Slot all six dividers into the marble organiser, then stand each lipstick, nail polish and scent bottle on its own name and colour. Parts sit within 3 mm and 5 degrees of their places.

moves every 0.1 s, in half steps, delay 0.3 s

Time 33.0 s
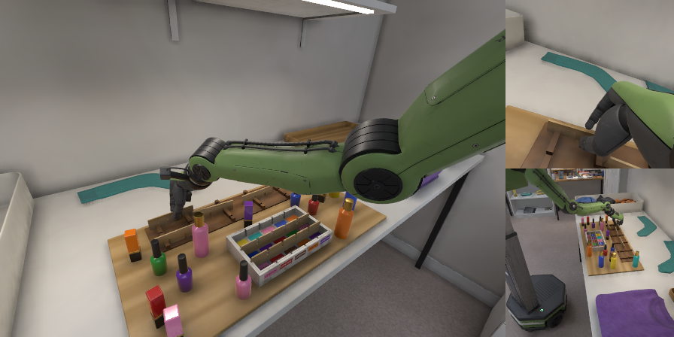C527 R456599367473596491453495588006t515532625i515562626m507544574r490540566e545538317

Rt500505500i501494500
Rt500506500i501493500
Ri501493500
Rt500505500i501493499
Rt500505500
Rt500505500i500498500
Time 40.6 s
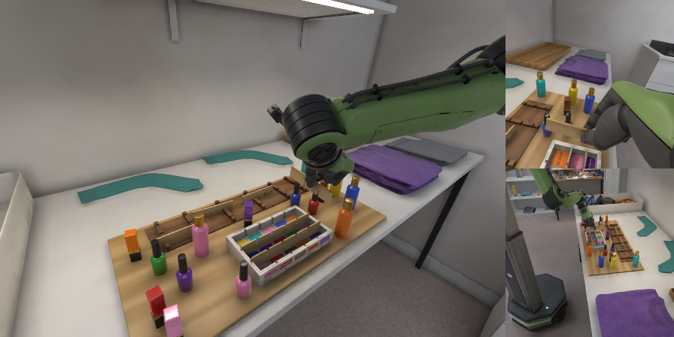C527 R535568355487591540586490550000t516540624i517553626m507545563r490544556e589509329

hold
hold
hold
R498520501496502498500
R498544504492504495500
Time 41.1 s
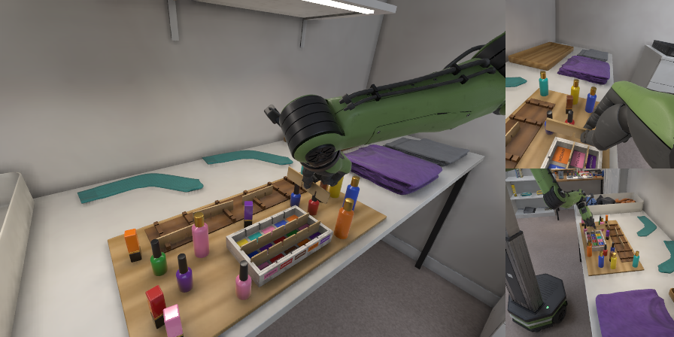C527 R536569356487591540586491550000t516540624i517553626m507545563r490544556e590509329

R497572507489508493500
R497586507486508492500
R498578504487508494500
R497558502491504496500
R498530501495502499500
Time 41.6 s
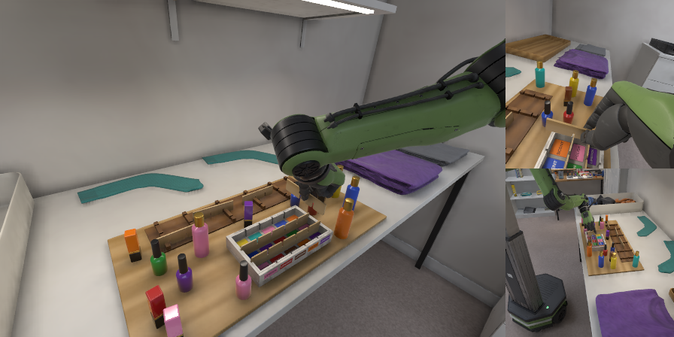C527 R536582357493594533588490547000t516540624i517553626m507545563r490544556e585514324

R502512499
R500506500
R500512500498500501500
R500514500
R500514500498500501500
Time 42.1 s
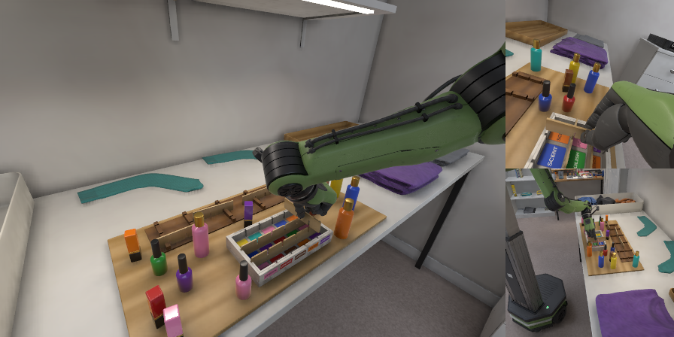C527 R535590357495596529589491545000t516540624i517553626m507545563r490544556e581517321

R500514500499500503500
R502516499499500503500
R503518501498500501500
R501518502498500501500
R500520500497500502500
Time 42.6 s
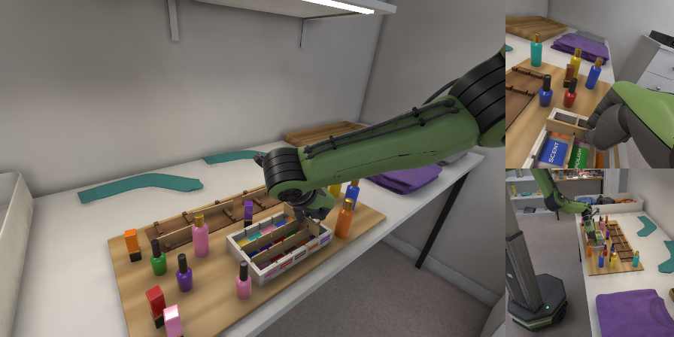C527 R535593357494596528589493545000t516540624i517553626m507545563r490544556e580518320

R502518499
R500512500
hold
R500500500501500502500
hold
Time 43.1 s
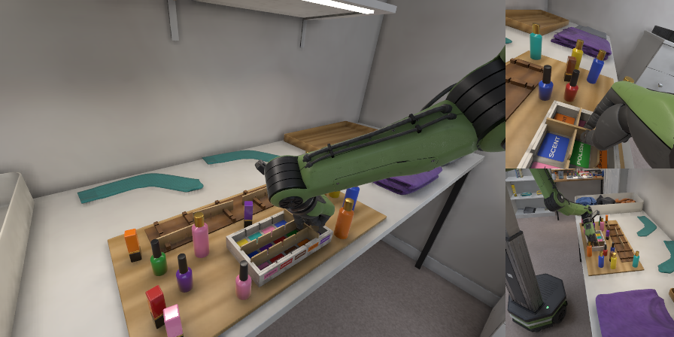C527 R536598357493596526589495545000t516540624i517553626m507545563r490544556e579519318

hold
Rt502509497i501491497
Rt500503499i500497499
Rt500499500i500501500
Rt500498500i500502500
Rt500497500i500503500
Rt501496500i500504500
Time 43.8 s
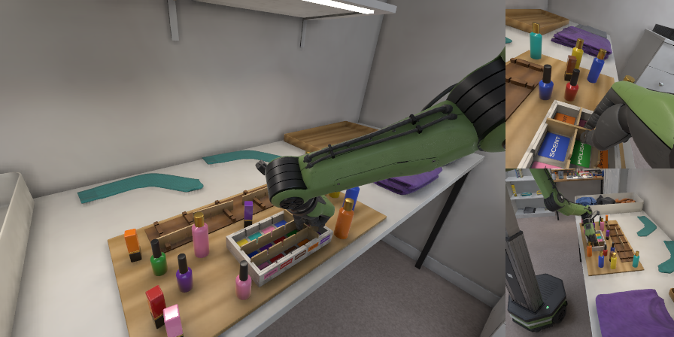C527 R536598357492596526589495545000t515539625i517554626m507545563r490544556e579518319

Rt500494500i499507500m500499505r500498504
Rt500496500m500499504r500497506
Ri499503500m500499508r500498507
Rr500499506
R500498500m499501504
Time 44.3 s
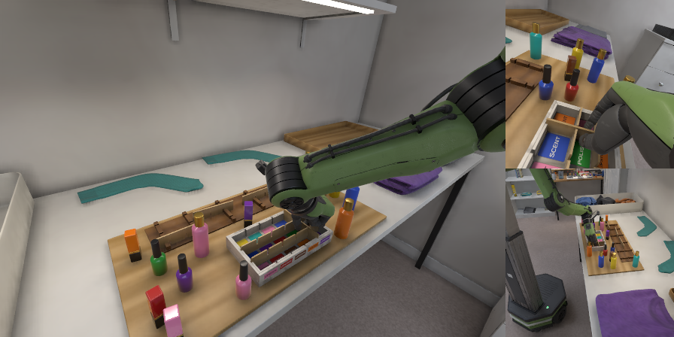C527 R536598357492596526589495545005t515533625i516560626m507544566r490542559e579518319

R500486500500492500500m499500502r500500503
R500470500499484498500m500500502
R499462503499474498500m500500502r500500501
R497460507498468497500m500500502
R493464516496464493500
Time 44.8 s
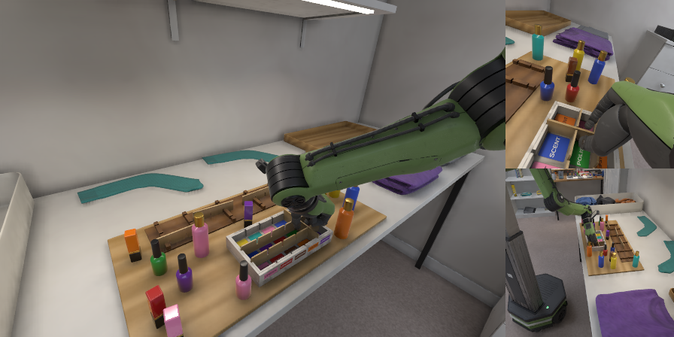C527 R535597357491596526587495548005t516532625i516561626m506544572r490541565e580518319

R486470523496464489500
R477480532496464486500
R473488537495464484500
R475494536494464487500
R477498535496462489500
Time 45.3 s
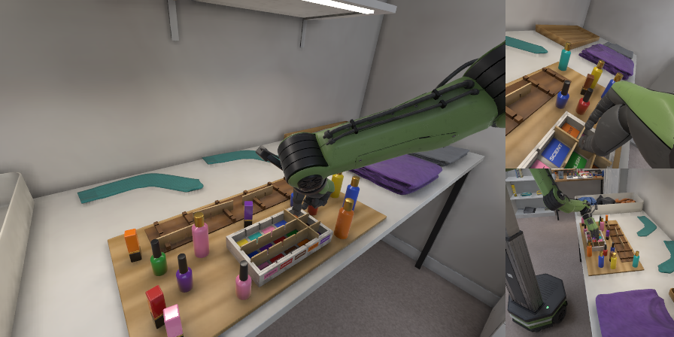C527 R533587362491598519567492574005t516532625i516561626m506543574r490541566e587512327

R479500531494462490500
R480500533496462489500
R477502532497462490500
R477504535497462490500
R477506532497462490500
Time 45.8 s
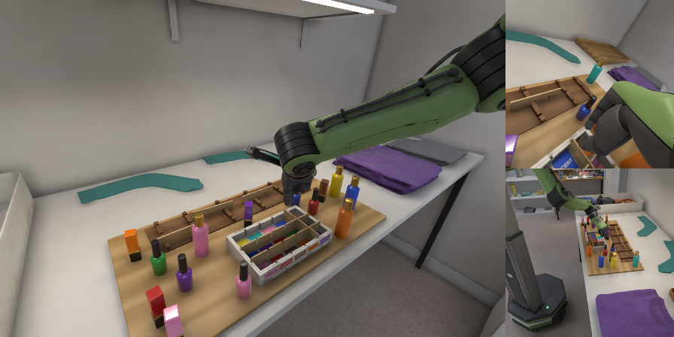C527 R528587369496599513541490590005t516532625i516561626m506543574r490541566e585509331

R477506532497462490500
R478506534499462491500
R477508535499462491500
R477508535499462491500
R475508536500462493500
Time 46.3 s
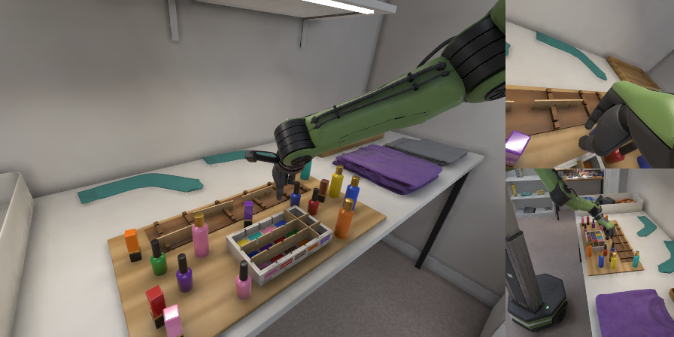C527 R521589379502600509504491599005t516532625i516561626m506543574r490541566e582506335

R473508537502462492500
R473508537502462492500
R473508537505464492500
R477508535505466492500
R479504531506472494500
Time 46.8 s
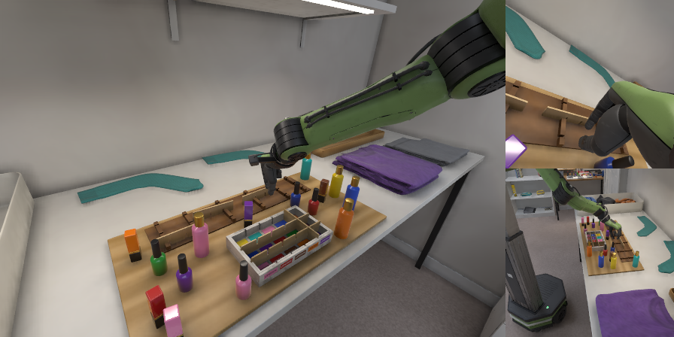C527 R515591388507599512470491595005t516532625i516561626m506543574r490541566e578506336

R482502527504480495500
R490500518503490498500
R497500507502496499500
hold
R500496500
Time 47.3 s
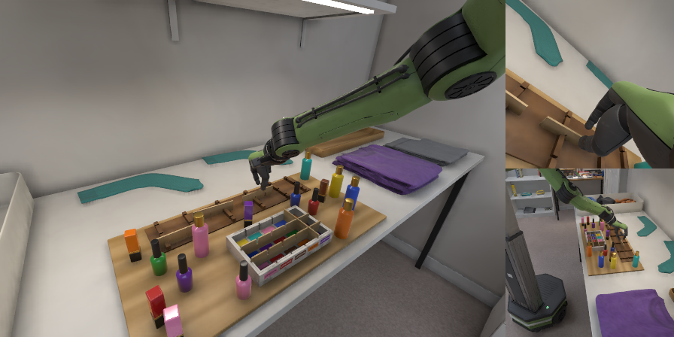C527 R510593396509598517450490586005t516532625i516561626m506543574r490541566e572506335

hold
hold
R502508499498498504500
R503516501497496507500
R504520500496500505500
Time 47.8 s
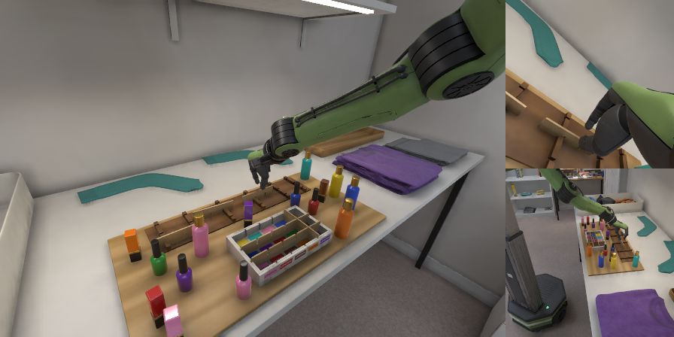C527 R510593396509598518449489586005t516532625i516561626m506543574r490541566e572506336

R503518501
R500522500497504502500
R500524500496502505500
R500516500
R501506502
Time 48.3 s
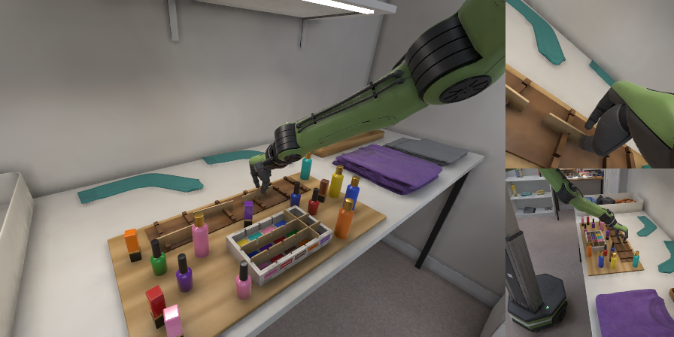C527 R511598396505599515450490586005t516532625i516561626m506543574r490541566e569508334

hold
R502500499
Rt499505500i500494500
hold
Rt500506500i501493500
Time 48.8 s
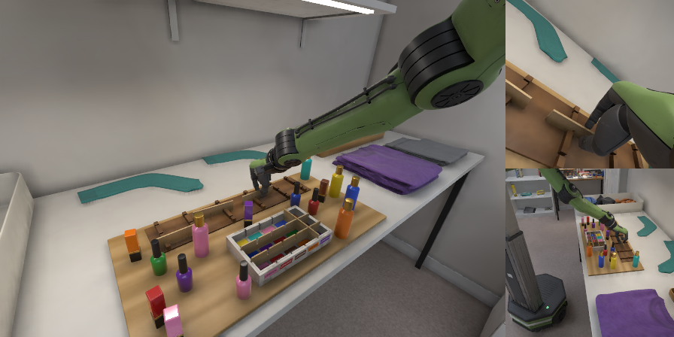C527 R511600396504599513450490586005t516532625i516561626m506543574r490541566e567509333

Rt500505500i501493499
Rt500505500
Rt500502499
Rt501506498i501493498m500500499r500500499
Rt501510496i502489496m500500497r500500497
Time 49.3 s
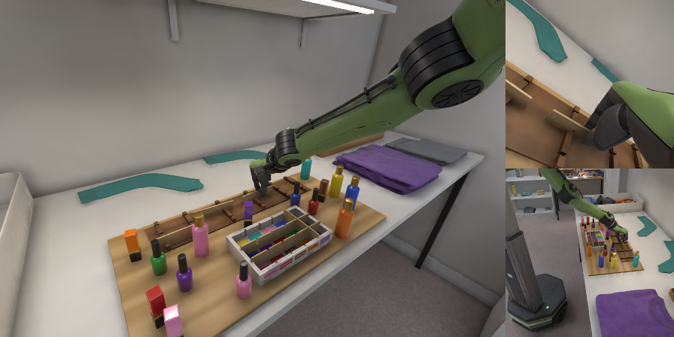C527 R511600396504599513450490586000t515538625i516554626m506543574r490541566e567509333

Rt501512495i502487495
Rm500500497r500500497
R499490498t501513496m500500497r500500497e500490500
R499478498m500500497e500478500
R500470500m500500497r500500497e500470500
R502476499e499476498
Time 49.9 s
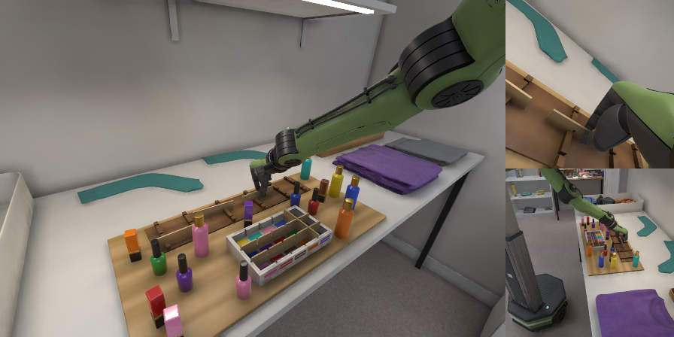C527 R511600396504599513450490586000t515539624i517552626m506544571r490541563e567509333

Rm500500497r500501497
R500498500
Rt502512496m500500497r500501498
hold
Rm500501498r500501498
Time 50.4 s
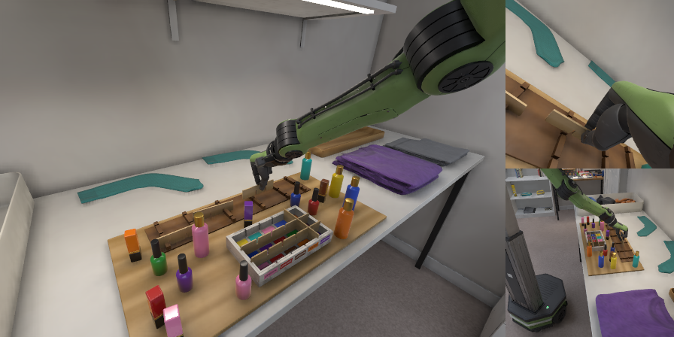C527 R511595396504599513450490586000t515540624i516552626m506544566r490541558e567504333

R501496497500502500500
R503492489498508501500
R506486480497516499500
R513480471497524499500
R518478464497532499500
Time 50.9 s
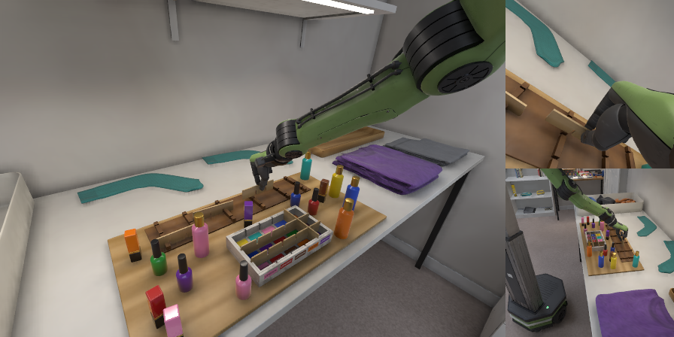C527 R511594396504599513451490587000t515540625i516552626m506545563r490543556e569504333

R520478460498536497500
R521482457498538497500
R520484460500538496500
R519488463500538496500
R514490468500538496500
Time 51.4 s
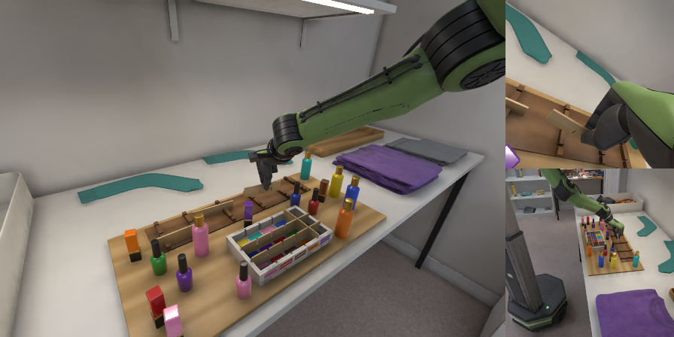C527 R515589387508599510474493596000t515540625i516552626m506545563r490543556e576503334

R511494472501538497500
R511494475501538497500
R512494477502538499500
R511494475503538498500
R511494472503538498500
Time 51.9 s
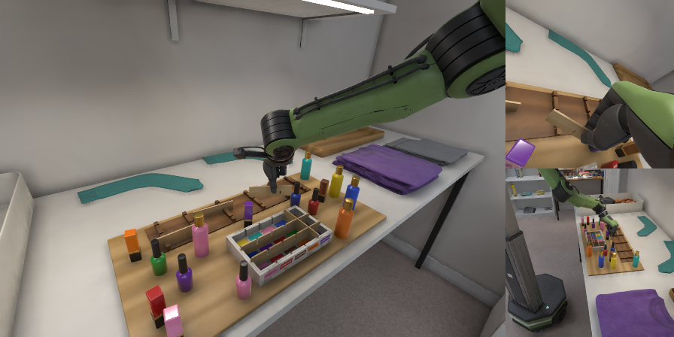C527 R519587379513599506508493599000t515540625i516552626m506545563r490543556e574505331

R511494472502538496500
R510496470504536495500
R511496468505536497500
R512494465505538497500
R511496461505538497500
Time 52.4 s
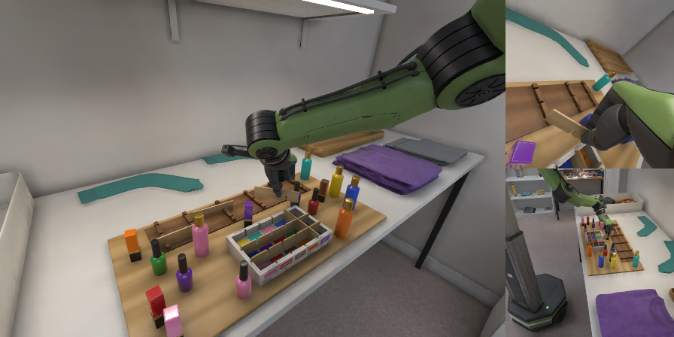C527 R522585372517599504540490591000t515540625i516552626m506545563r490543556e568509327

R507498454506538499500
R505500443506538499500
R499504433507536500500
R484514428504534502500
R472518430502532503500
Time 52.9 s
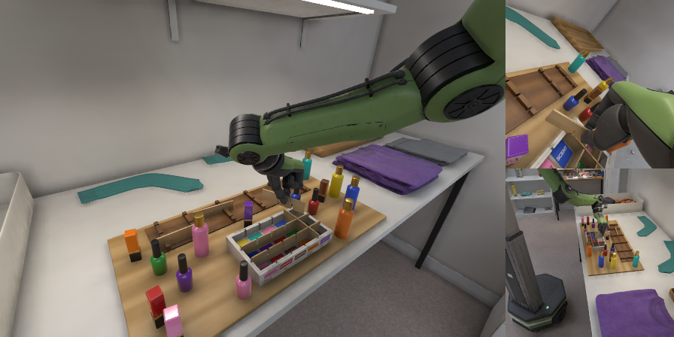C527 R525584361520598503568484572000t515540625i516552626m506545563r490543556e563512321

R467518450501526502500
R474514472500518500500
R486508488
R495502496
R500500500500500500500
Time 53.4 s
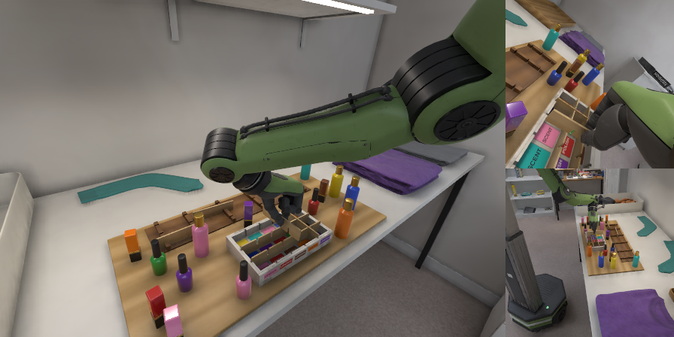C527 R520588346518598500585484550000t515540625i516552626m506545563r490543556e553515313

hold
hold
hold
R500502500
R500504500499498503500
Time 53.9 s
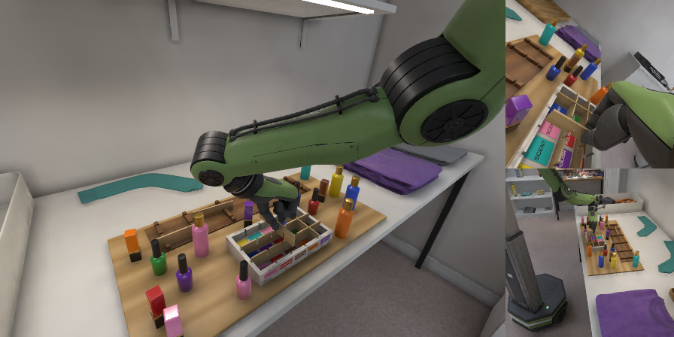C527 R519588345519598500586484548000t515540625i516552626m506545563r490543556e552515312

R500506500
R500508500
R500510500
R500512500498500501500
R500514500
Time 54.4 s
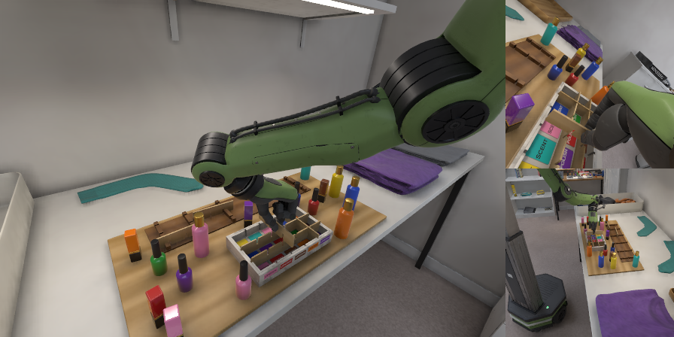C527 R518589345517598500586485549000t515540625i516552626m506545563r490543556e552515312

R500514500499500503500
R500514500
R502516499499500503500
R500518500
R500518500498500501500
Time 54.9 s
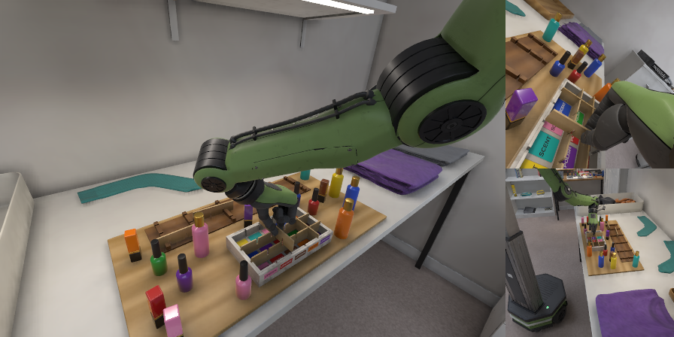C527 R518592345517599499586486549000t515540625i516552626m506545563r490543556e551515312

R501520502498500501500
R501518502498500501500
R500512500
hold
hold
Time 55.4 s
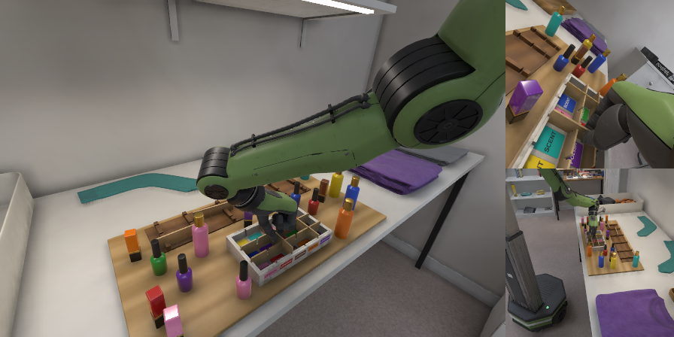C527 R519597345515599497586488549000t515540625i516552626m506545563r490543556e548515311

hold
Rt501507498i501494498
Rt501500500i500499500
Rt500498500i500501500
Rt500497500i500502500
Rt500496500i499506501
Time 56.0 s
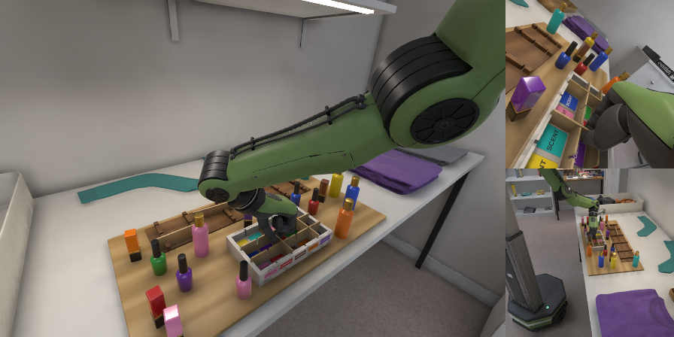C527 R519598345514599497586489549000t515540625i516553626m506545563r490543556e548515311

Rt500493499i498512500m500499503r500499503
Rt500494500i498515500m500500506r500499505
Rt500497500i499508499m500499507r500499506
Ri500500499m500500503r500499506
Rt500501500m500500502r500499505
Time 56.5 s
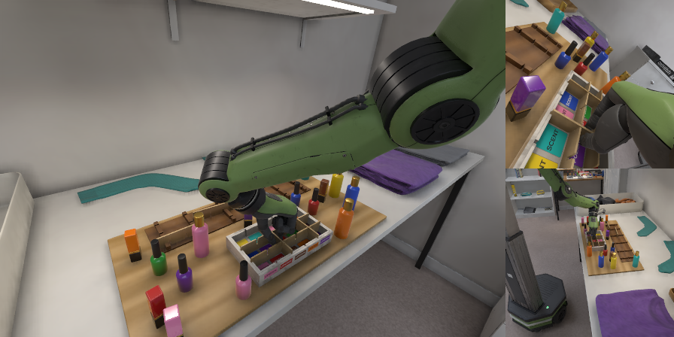C527 R519598345514599497586489549001t515535625i516557627m506544564r490542556e548515310

R500494500500498500500m500500502r500499504
R500482500500494500500
R498466501501490502500m500500502
R498452501501486502500m500500502
R486440511501484502500m500500502
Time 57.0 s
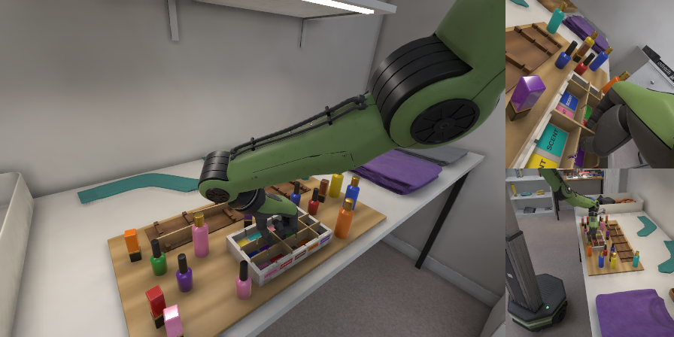C527 R519598345515599497586489550006t515532624i515562626m506544571r490540565e550515311

R464432529501486502500m500500502
R449442540499482505500
R450466537496474509500
R463486532496466512500
R472494526496464512500
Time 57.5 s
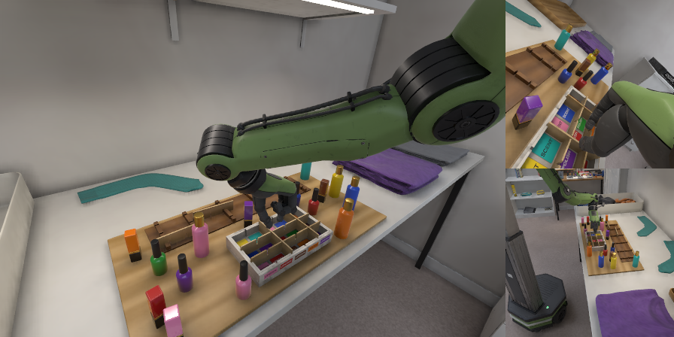C527 R515585348513599500580490559006t515532624i515562625m506544574r490540566e555515315

R477498521496462512500
R479500515496462509500
R482502513498462508500
R482502513498460508500
R486502511499460505500
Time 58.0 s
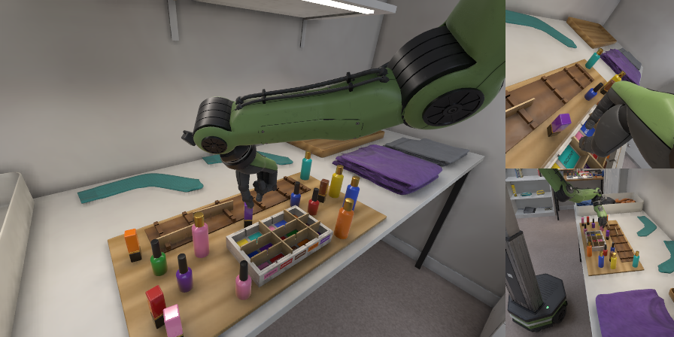C527 R505581356503600498558500582006t515532624i515562625m506544574r490540566e559512321

R487502510499462505500
R486502511501462506500
R484504512501460506500
R482504513501460506500
R482504516503462505500
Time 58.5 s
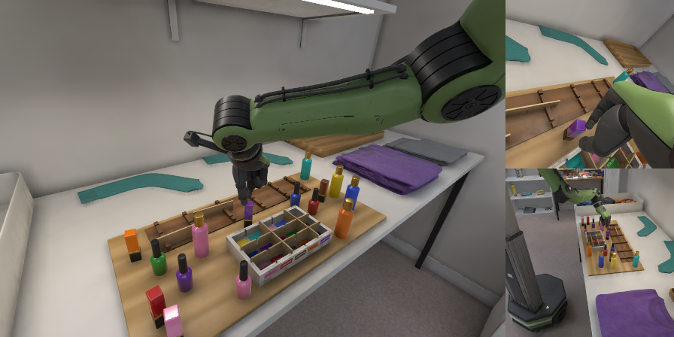C527 R501581360499600497526503596006t515532624i515562625m506544574r490540566e566511324

R480504517504462507500
R476506519504462507500
R471508522505462509500
R467512527505462509500
R462514530506464510500
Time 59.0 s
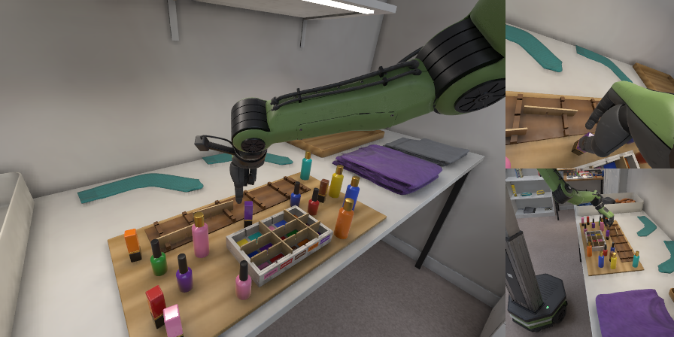C527 R495582364495600498491501600006t515532624i515562625m506544574r490540566e570508327

R455518534506470510500
R455516534503480510500
R462516530502490508500
R475508520500498504500
R490502511
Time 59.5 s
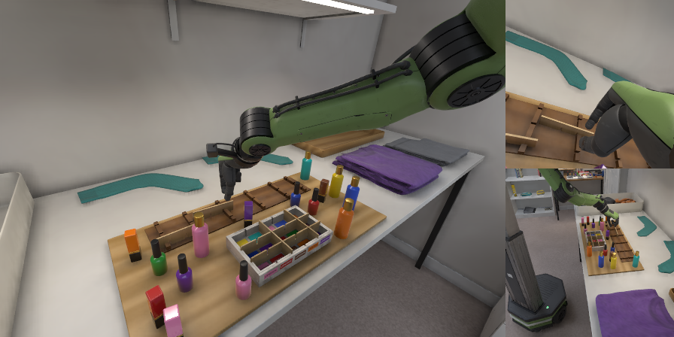C527 R486586371487599500462495592006t515532624i515562625m506544574r490540566e564508327

R499498503
hold
hold
R500504500
R500514500e500514500
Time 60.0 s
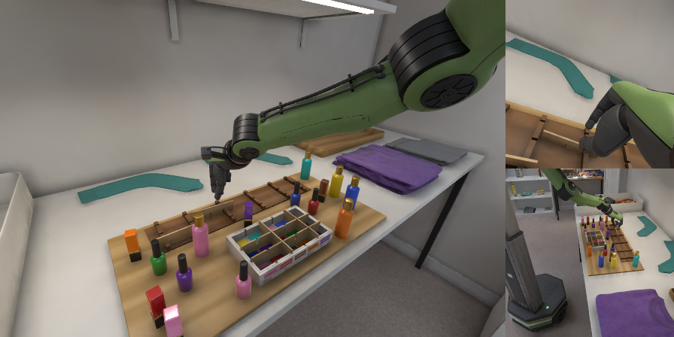C527 R481588375485599500460493592006t515532624i515562625m506544574r490540566e560508326

R500526500e503528501
R500528500e504532502
R500516500
hold
hold
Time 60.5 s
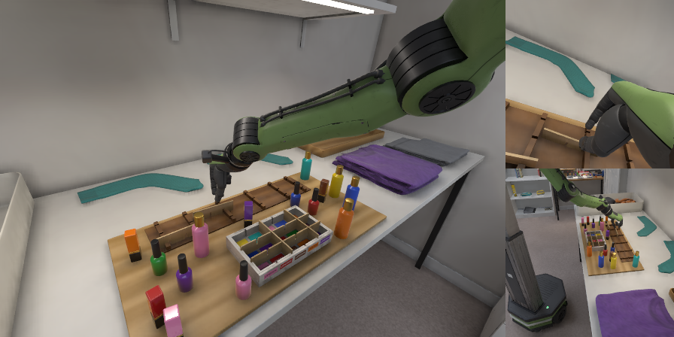C527 R481592375485599501461493592006t515532624i515562625m506544574r490540566e560513326

R502508499499500505500
R503518501496500509500
R503522501
R500520500498500501500
R500522500498500501500
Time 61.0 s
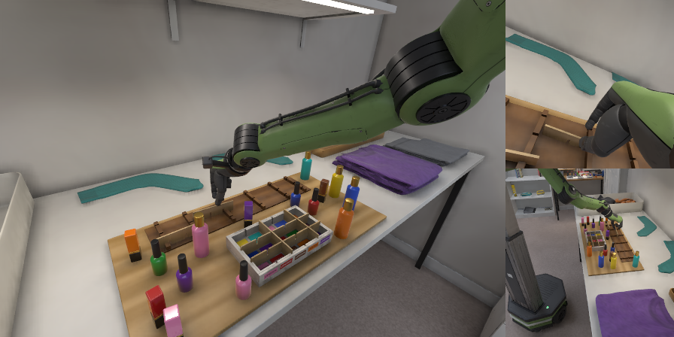C527 R481593375483599500460493592006t515532624i515562625m506544574r490540566e560513326

R500524500498500504500
R500516500498500504500
hold
hold
hold
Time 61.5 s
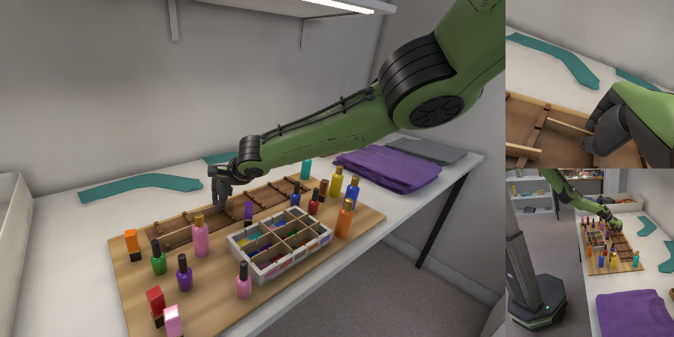C527 R481600375479598497461494592006t515532624i515562625m506544574r490540566e556514324

Rt500505500i500495500
hold
Rt500505500i501495500
Rt500505500i501494500
Rt500505500i501495500
Rt500505500i500495500
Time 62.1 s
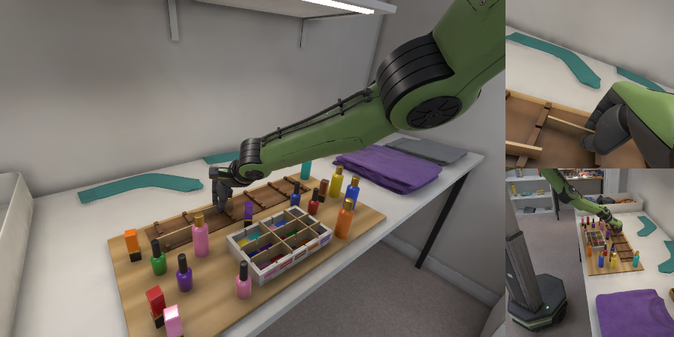C527 R481600375479598497461495592000t515536625i516558626m506544574r490540566e556514324

R500492500t500502499
R500482500503500501500t501506497i501492497m500500499r500500499
R504472502503504501500t501511495i502489495m500500497r500500497
R509468507500508500500t502514495i502490496
R516466511500516500500i501493497m500500497r500500497
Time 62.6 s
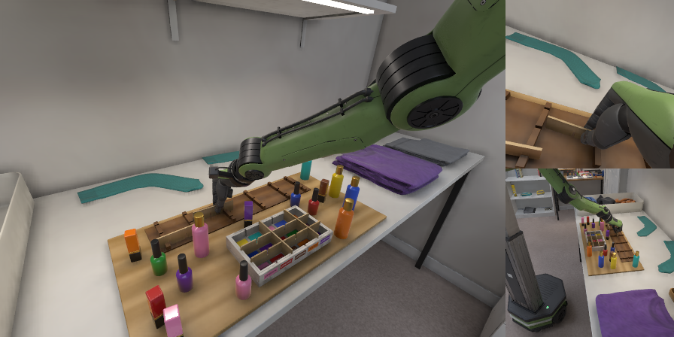C527 R481599375479598497461494592000t515538625i516553626m506544574r490540566e557514325

R526462512498526501500t502513496m500500497r500500497
R540460509497534499500m500500497
R551460500498536497500m500500497r500500497
R554464493500536496500
R551472488500538496500i501494497m500500497r500501497
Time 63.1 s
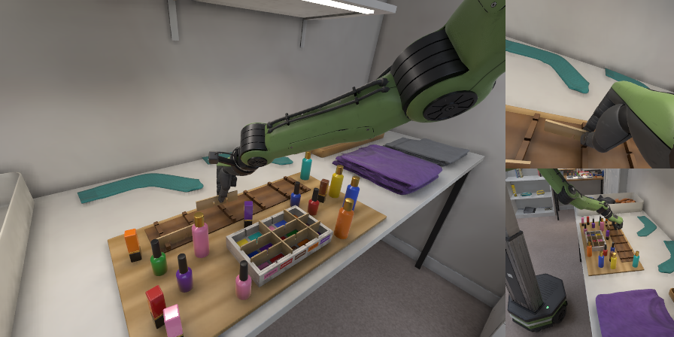C527 R485591377478598500471494596000t515537625i517550625m506544570r490540562e564512329

R545480485499540498500
R539488483499540498500t502514495i501494497m500500497r500501498
R535490484499538498500
R534492482499538498500i501494497m500501498r500501499
R534494479500540500500
